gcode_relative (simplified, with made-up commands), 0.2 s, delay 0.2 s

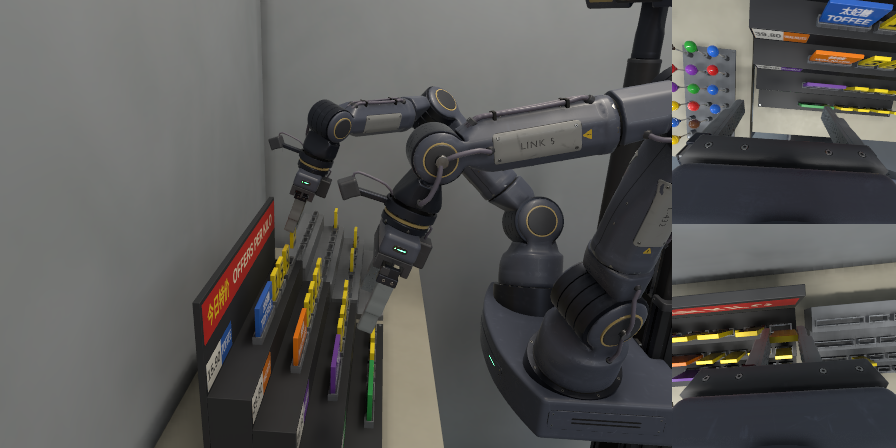R 590 -43 254, 34 -1 -94, -1 -100 0, 35. L 424 333 274, 34 0 -94, 0 -100 0, 107. Base. Camera 421 1008 620, 7 -94 -33, -100 -8 2

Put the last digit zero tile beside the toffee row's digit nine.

T1 G91 G1 X-0.6 Y0.4 Z-2.7 A0.0 B0.0 C0.0 S27.1
